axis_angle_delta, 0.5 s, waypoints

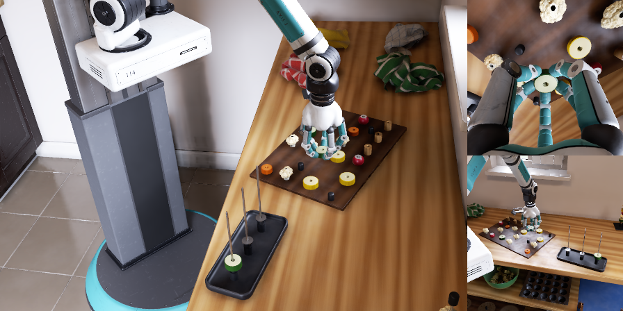R 560 261 902, 0 0 -100, 96 27 0, 31, tips 0 -23 146, 22 -7 146, 14 19 146, -14 19 146, -21 -7 146. Base. Camera 1431 -606 1797, -67 45 -59, 61 79 -8

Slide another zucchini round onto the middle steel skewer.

position: 2.2 -7.6 9.2; rotation: 0.00 0.09 1.00 4.6; gripper: 1.6; thumb: 0.0 0.8 -0.4; index: -1.3 0.4 -0.6; middle: -0.7 -1.1 -0.6; ring: 0.7 -1.0 -0.6; little: 1.0 0.4 -0.5
base: 0.0 0.0 0.0
